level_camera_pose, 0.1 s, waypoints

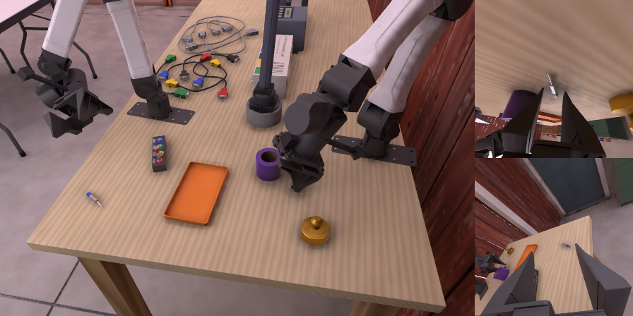R -405 458 609, 32 28 -91, -88 44 -17, 75. L 111 571 518, -49 87 -4, 9 0 -100, 36. Camera 585, -3 69 73, 100 4 0
R399614402532528409412544483075 L528643379451587496509500400036

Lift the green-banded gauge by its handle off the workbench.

L527643379450587495509499400000
